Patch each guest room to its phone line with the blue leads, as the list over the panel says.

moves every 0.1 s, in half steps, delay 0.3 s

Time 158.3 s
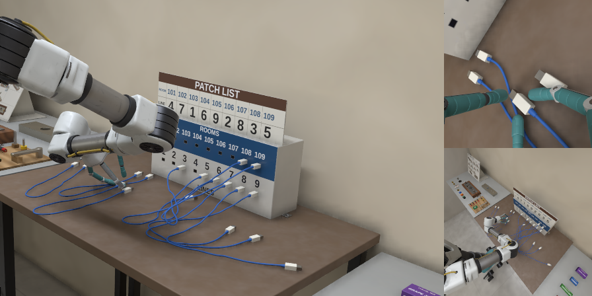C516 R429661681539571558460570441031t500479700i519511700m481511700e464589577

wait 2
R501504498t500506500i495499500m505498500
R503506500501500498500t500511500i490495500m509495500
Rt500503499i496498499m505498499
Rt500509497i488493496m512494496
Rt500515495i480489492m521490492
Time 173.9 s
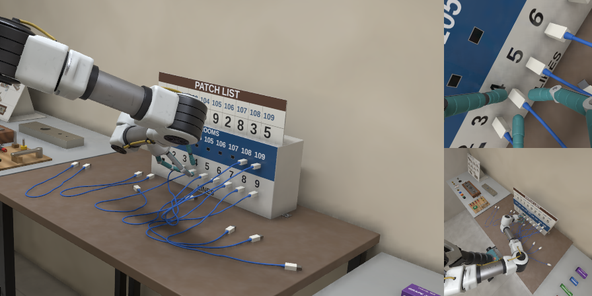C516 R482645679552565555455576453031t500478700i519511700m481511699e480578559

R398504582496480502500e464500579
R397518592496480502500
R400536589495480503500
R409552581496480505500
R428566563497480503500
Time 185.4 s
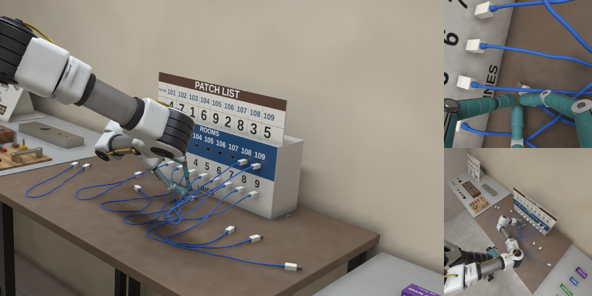C516 R483660664564571529435570471005t500491700i508504700m492504700e473587563

Rm501501500
R498494499
hold
hold
hold
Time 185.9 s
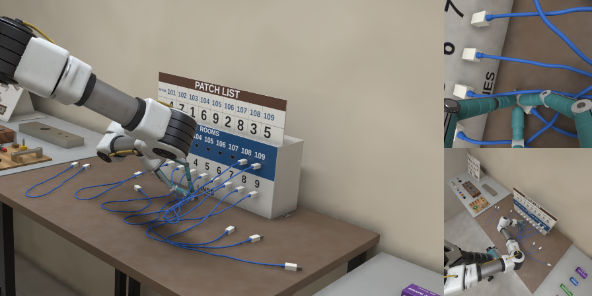C516 R484659662564571529435570471006t500491700i508504700m491505700e475587561

Rm501500499
Rt500495500i504503500m497502499
R499496502498502499500t500490500i508505500m491505499
Rm490506500
R499498504t500493500m492505500
R499502502498502499500
R499508502
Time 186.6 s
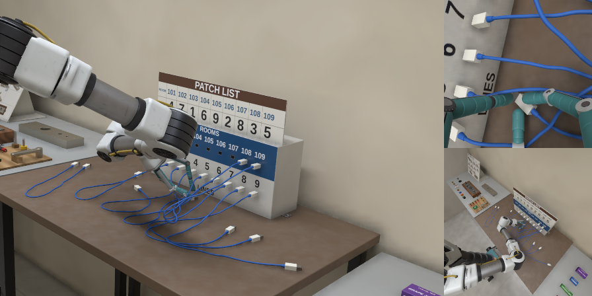C516 R484659662564571528435570472018t500485700i513507700m487508699e475587561

R499512502t500500499i498499499m498501500
R499514502t500507498i491495497m507496498
R497512500t500513496i483490494m516491495
R498508499t500519494i477487490m524487491
R498506499i482491493m519491494
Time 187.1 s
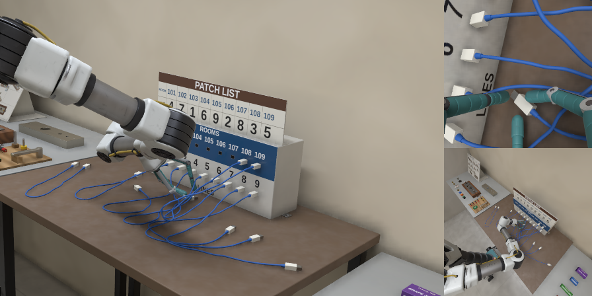C516 R485660663565571527435571472025t500482699i514508699m481510699e474587562

R498502499t500488504i508509503m497507503
Ri509512503m495510504
Ri510514503m494511504
Rt500496501i508511502m496507502
Rt500498501i503503501m497505502
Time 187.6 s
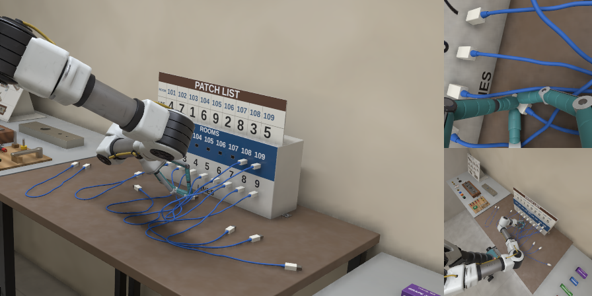C516 R485661663565571527435571472010t500489697i510500697m487504698e473588562

Rt500498501
Rt500501501i499500501m502500501
R502502501500494500500t500505500i494496500m505497500
R503502503500490500500t500506500i491495500m506496499
R503502503t500506500i495497500m506497499
Rt500505499i495497498m507497498
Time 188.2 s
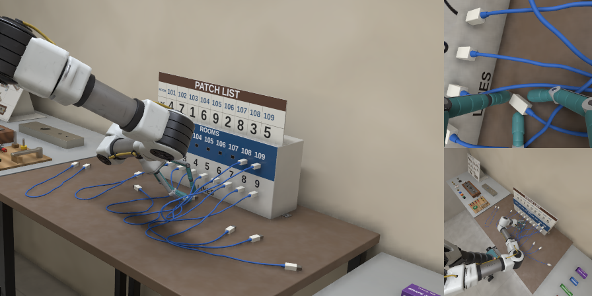C516 R485662663565571527435571472024t500482700i517510700m485509701e473588562

Rt500514494i482490492m520490492
Rt500521491i471485486m530484486
Rt500515494i475488489m526487489
Rt500513495i474488489m527487488
Ri474488488
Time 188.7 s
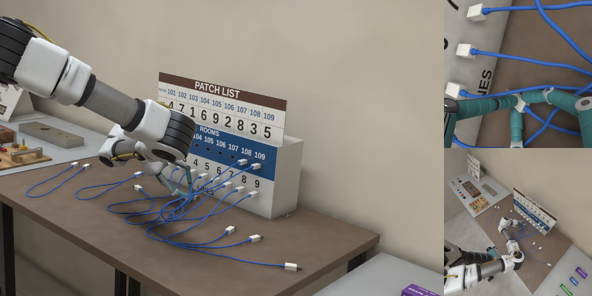C516 R485662663564571530436570469007t500495697i512504699m489504699e474587561

R498492499i475489489m525488488
R498478499501498498500t500511496i476489490m524489489
R498456499501492498500i476490490
R497430497503486497500t500510496i477490490
R498402496503482497500m523489490
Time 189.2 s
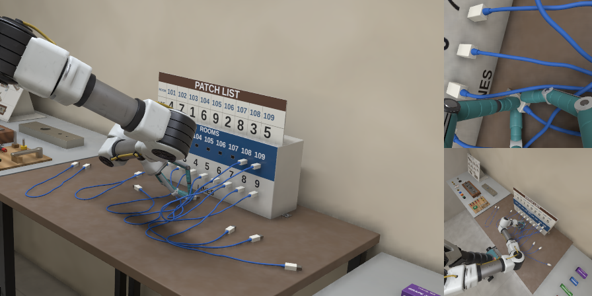C516 R485662663564571530436571469005t500497696i512504699m490503699e474587561

R497380495503478497500t500509497i478490491m523490490
R495362493503476497500e544428458
R491356495504474495500e543422460
R480366509504474495500t500489505i501504502m499504501
R459394531504474495500
